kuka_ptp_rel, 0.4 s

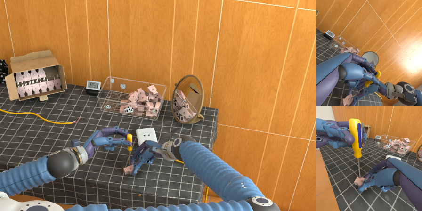R joints 80 66 -95 100 128 -33 -12, 676 -294 628, -31 56 -77, 88 47 -1, 15, tips 17 19 145, 15 61 142, 7 37 67, -9 32 59. L joints 40 12 -59 108 -22 -34 140, 665 -273 763, 23 -97 -1, -97 -23 -2, 13, tips 16 -27 145, 24 -55 142, 7 -55 142, -9 -29 61. Torso joints 216. Camera -521 -616 1936, 76 15 -64, 22 -97 3

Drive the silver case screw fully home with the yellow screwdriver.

R: PTP_REL {A1 0.04, A2 -0.03, A3 -0.03, A4 -0.02, A5 -0.05, A6 0.00, A7 0.07}
R: GRIP(0.0)
L: PTP_REL {A1 -8.95, A2 -8.70, A3 3.69, A4 -0.05, A5 -18.88, A6 -11.38, A7 2.09}
L: GRIP(0.1)
